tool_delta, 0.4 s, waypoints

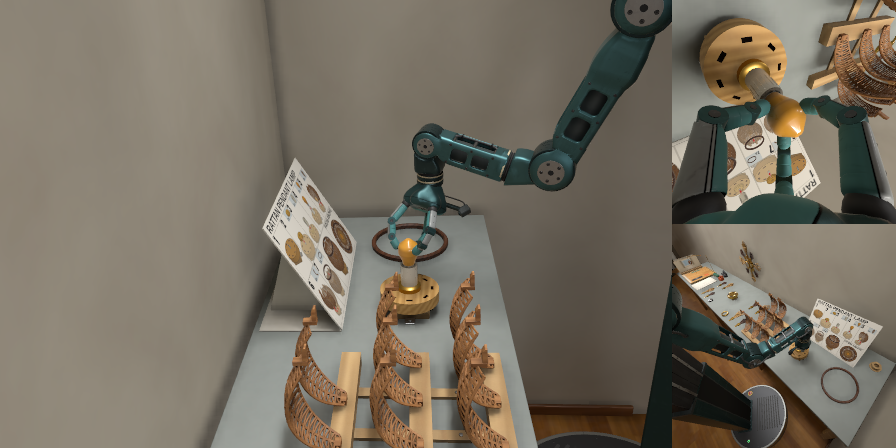R 115 696 1273, -39 78 -50, -47 -63 -62, 40, tips 0 -27 151, 26 15 152, -25 14 151. Base. Camera 855, -3 44 90, 100 7 0

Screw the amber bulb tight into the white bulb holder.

R505502502501436581486t500511496i479490491m520490491 B500500500
